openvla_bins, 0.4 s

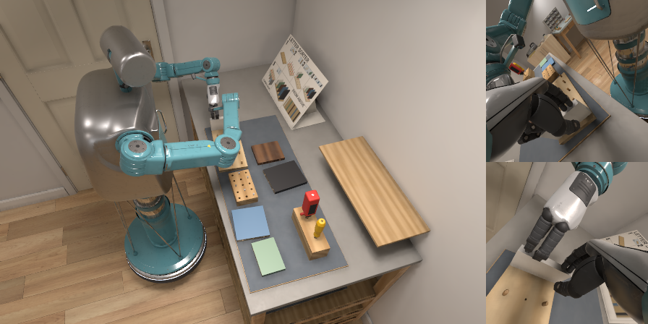R -57 -211 1603, 0 61 79, 8 -79 61, 31, tips 15 24 125, 21 69 126, 4 71 126. L -140 -235 1621, 0 64 77, -20 -75 63, 32, tips 15 -24 125, 21 -71 127, 3 -72 127. Base. Camera 1219, 0 -63 -78

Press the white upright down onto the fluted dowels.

128 109 107 128 128 128 86 128 128 128 127 121 126 128 125 126 128 111 106 128 128 128 91 128 128 128 128 138 126 128 129 127 128 128 128
